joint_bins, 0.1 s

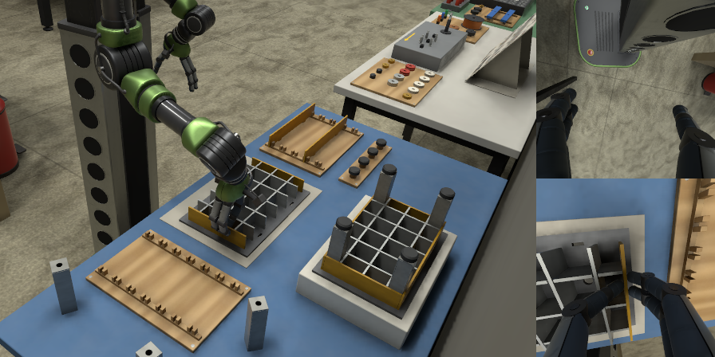R joints 24 -5 92 -148 96 -101, 396 -315 46, -6 -10 -99, -19 -98 11, 4, tips 0 -11 145, 12 10 146, -12 10 147. L joints 3 -62 122 -4 -106 -5, -49 223 78, -10 0 -99, -99 5 10, 126, tips 0 75 145, 12 -74 147, -12 -74 147. Torso joints 788. Base. Camera 727 -1098 822, -24 77 -60, 93 36 9

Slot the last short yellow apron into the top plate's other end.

128 127 136 129 134 132 28 128 127 128 128 128 128 128 129 128 128 128 128 128 128 128 255 128 128 128 128 128 128 128 128 128 128 128 128 128
